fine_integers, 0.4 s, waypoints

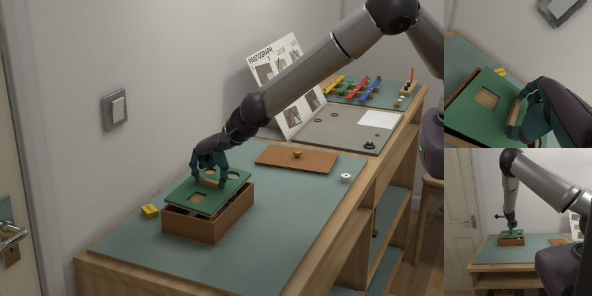R 642 184 119, 5 -7 -100, 97 -25 7, 34, tips 15 13 124, 15 79 125, 6 45 63, -10 43 56, -22 42 51. Base. Camera 266 1434 768, 24 -88 -40, -97 -26 -2
64224,18358,11932,24123,18734,-61,3389,1485,1279,12443,1521,7860,12515,630,4476,6305,-1039,4274,5594,-2205,4202,5117,0,0,0

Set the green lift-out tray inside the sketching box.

64183,18736,10728,23902,19055,98,1880,1527,2616,12248,1631,6572,12322,632,4481,6300,-1059,4304,5569,-2168,4202,5127,-3,-5,-1
